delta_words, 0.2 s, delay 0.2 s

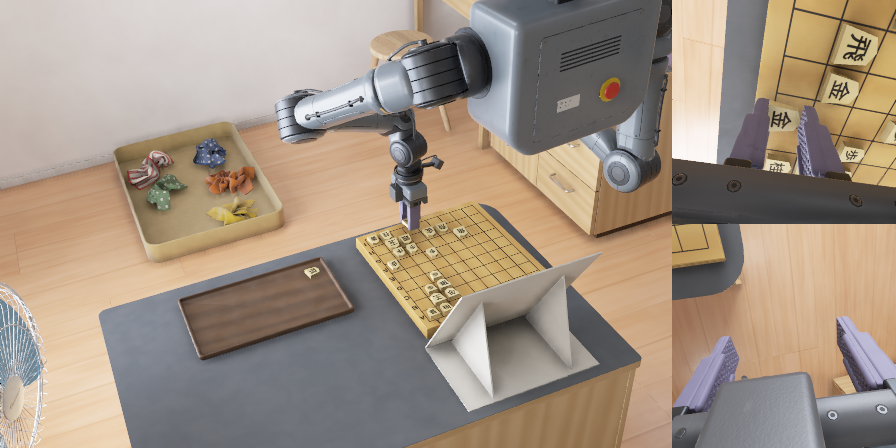R 342 1112 1888, -30 95 13, -41 -25 88, 94. L 99 1253 1703, 0 100 0, 42 0 -91, 29. Base. Camera 1305, -4 59 81, 100 7 0

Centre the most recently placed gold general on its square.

R right 0 L right 1 up 12 near 7 cw 1 close 6 B500500500
